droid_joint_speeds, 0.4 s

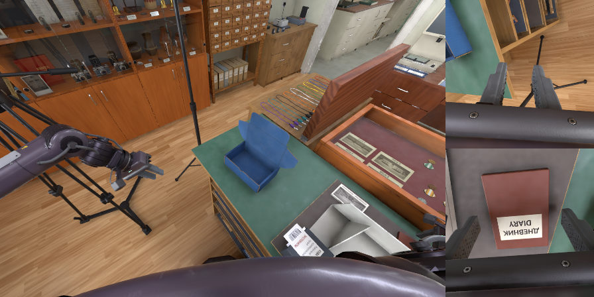R joints 4 92 -78 57 -19 34 39, 131 -748 43, 0 0 -100, 66 -75 0, 97. L joints 59 66 -68 106 -65 6 -48, 469 199 205, 11 -48 -87, -8 87 -49, 30. Torso joints 835. Base. Camera 130 -12 740, 63 -8 -78, -12 -99 0

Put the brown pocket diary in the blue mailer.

[0.01, -0.16, 0.03, -0.18, -0.05, 0.02, -0.06, 0.39, 0.00, 0.00, 0.00, 0.00, 0.00, 0.00, 0.00, 0.73, 0.000, 0.000, 0.000, 0.000]
